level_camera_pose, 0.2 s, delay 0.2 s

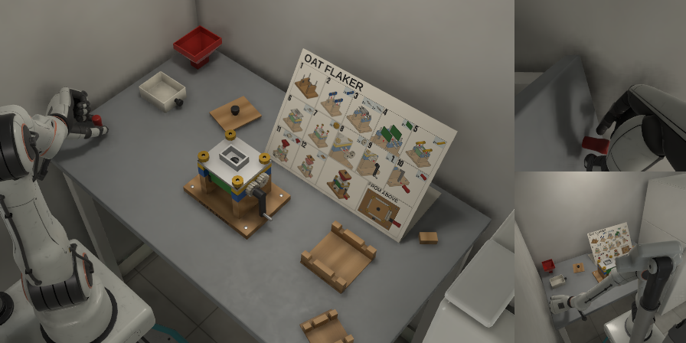R -461 1220 1151, 55 67 50, -68 1 73, 22, tips 22 36 177, 22 98 178, 9 62 106, -14 57 93, -30 55 85. Base. Camera 2101, -1 78 63, 100 2 0
R385805538555567550432501573022t500500500i500500500m500500500r500500500l500500500 B500500500

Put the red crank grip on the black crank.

R385805538555567550432501573015t500505500i500495500
